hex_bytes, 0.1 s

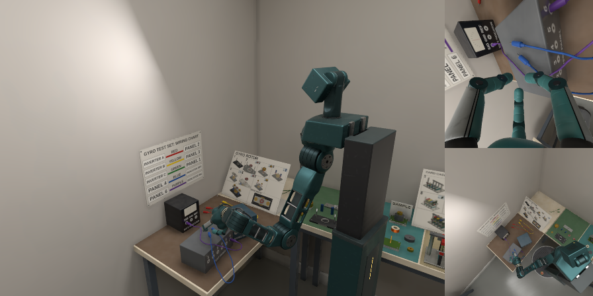R -80 699 1022, -49 74 46, -7 50 -87, 26, tips 0 -21 153, 18 11 152, -18 10 152. Base. Camera 867, -1 31 95, 100 4 0

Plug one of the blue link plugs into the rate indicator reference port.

80A8098088788D571DD29800800800800800800800800800800800800
